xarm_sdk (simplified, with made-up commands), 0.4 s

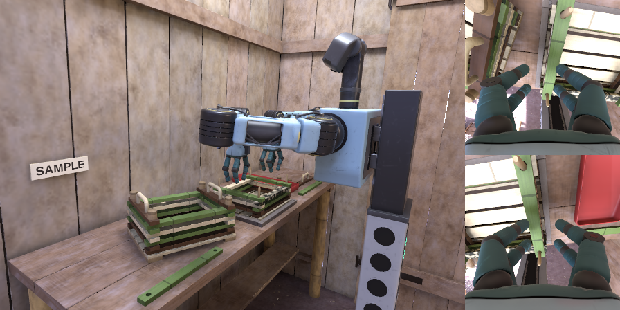R 383 -133 143, -1 -1 -100, -12 -99 1, 37, tips 19 -27 131, 19 27 131, -19 27 131, -19 -27 131. L 388 147 155, 0 1 -100, 10 -99 -1, 38, tips 19 27 131, 19 -27 131, -19 -27 131, -19 27 131. Base. Camera -173 1026 437, 54 -82 -19, -83 -56 4
right.set_servo_cartesian([383.0, -133.4, 142.6, 179.6, 0.4, -6.8])
right.set_gripper_position(285)
right.move_thumb(19.0, -27.0, 130.5)
right.move_index(18.6, 26.7, 130.8)
right.move_middle(-18.6, 27.2, 131.1)
right.move_ring(-18.6, -27.0, 130.9)
left.set_servo_cartesian([387.5, 146.9, 155.1, -179.3, 0.2, 5.9])
left.set_gripper_position(292)
left.move_thumb(18.9, 27.4, 131.0)
left.move_index(18.6, -27.2, 131.1)
left.move_middle(-18.6, -27.3, 131.2)
left.move_ring(-18.6, 27.1, 131.2)
base.move(0.0, 0.0, 0.0)

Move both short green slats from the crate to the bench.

right.set_servo_cartesian([388.9, -115.7, 128.0, 179.9, 0.1, -0.3])
right.set_gripper_position(287)
right.move_index(18.6, 27.2, 130.8)
right.move_middle(-18.6, 27.7, 131.0)
right.move_ring(-18.6, -27.5, 130.8)
left.set_servo_cartesian([392.5, 124.4, 127.6, -179.9, -0.1, -0.2])
left.set_gripper_position(294)
left.move_index(18.6, -27.3, 131.0)
left.move_middle(-18.6, -27.0, 131.2)
left.move_ring(-18.6, 27.2, 131.2)
base.move(0.0, -0.1, 0.0)
